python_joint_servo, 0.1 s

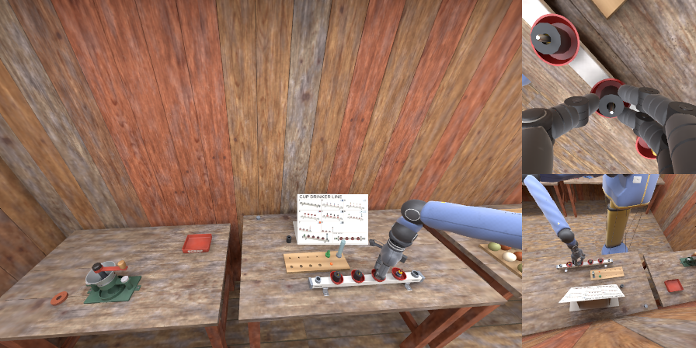R joints 37 90 -62 111 -66 -8 165, 478 -669 97, 1 1 -100, 56 -83 -1, 21, tips 0 -22 177, 15 20 178, -15 21 178. Torso joints 895. Base. Camera 142 -32 887, 85 -20 -50, -23 -97 -1
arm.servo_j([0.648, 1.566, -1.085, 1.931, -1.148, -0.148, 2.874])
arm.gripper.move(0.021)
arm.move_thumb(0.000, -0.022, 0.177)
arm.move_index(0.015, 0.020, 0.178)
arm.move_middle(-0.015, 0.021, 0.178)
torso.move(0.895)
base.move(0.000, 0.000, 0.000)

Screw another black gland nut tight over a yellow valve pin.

arm.servo_j([0.647, 1.566, -1.080, 1.928, -1.154, -0.143, 2.702])
arm.gripper.move(0.024)
arm.move_thumb(0.000, -0.025, 0.177)
arm.move_index(0.015, 0.022, 0.177)
arm.move_middle(-0.015, 0.024, 0.178)
